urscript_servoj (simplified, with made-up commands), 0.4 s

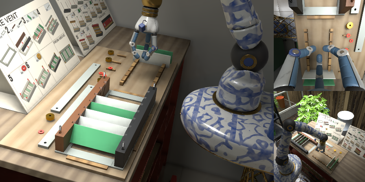R joints 1 23 -32 113 28 58 -19, 423 -134 119, 0 23 -97, 86 -49 -12, 23, tips 0 -19 147, 17 10 147, -17 10 147. Torso joints 537. Camera 147 1092 707, 19 -84 -51, -96 -28 9
servoj([0.0151, 0.4061, -0.5643, 1.9780, 0.4926, 1.0047, -0.3341])
rq_move(215)
set_thumb([0.000, -0.019, 0.147])
set_index([0.017, 0.010, 0.147])
set_middle([-0.017, 0.010, 0.147])
set_torso([0.537])

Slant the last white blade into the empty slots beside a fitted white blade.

servoj([0.1474, 0.5022, -0.6204, 1.8312, 0.4003, 0.9643, -0.4336])
set_thumb([0.000, -0.020, 0.146])
